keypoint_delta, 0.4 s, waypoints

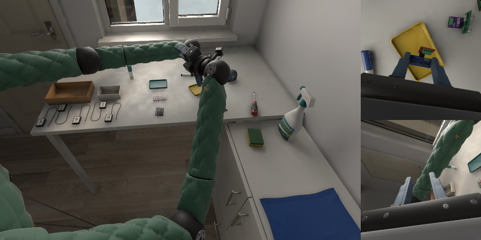R 2 389 724, -59 6 81, 43 87 25, 36. L 119 689 934, 28 96 -7, -26 1 -96, 44. Camera 746, 0 74 68, 100 -1 0

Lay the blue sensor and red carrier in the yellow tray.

R500500500499500501499500501 L500512500502500510497500491
